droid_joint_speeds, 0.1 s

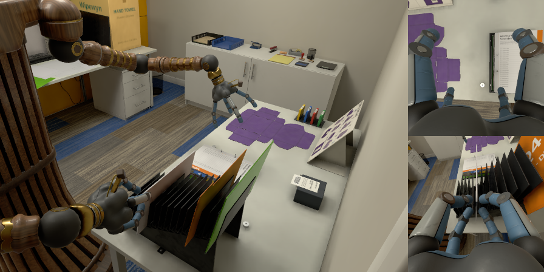R joints 68 83 -107 113 -42 37 -108, 612 -118 269, 9 88 -46, 51 -44 -74, 27, tips 0 -23 179, 24 0 179, 0 23 179, -23 0 178. L joints 84 66 -79 101 62 -72 133, 721 608 239, 54 0 -84, 44 -86 28, 195, tips 0 110 179, 110 0 179, 0 -110 179, -110 0 179. Torso joints 350. Base. Camera 988 -654 896, -27 81 -53, 93 35 6

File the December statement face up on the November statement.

[-0.24, -0.01, -0.05, -0.02, -0.07, -0.21, 0.17, 0.91, 0.000, 0.013, 0.004, -0.012, 0.000, 0.000, 0.000, -0.015, 0.000, 0.010, 0.000, 0.000, 0.00, 0.00, 0.00, 0.00, 0.00, 0.00, 0.00, 0.00, 0.000, 0.000, 0.000, 0.000, 0.000, 0.000, 0.000, 0.000, 0.000, 0.000, 0.000, 0.000, 0.000, 0.000, 0.000, 0.00]
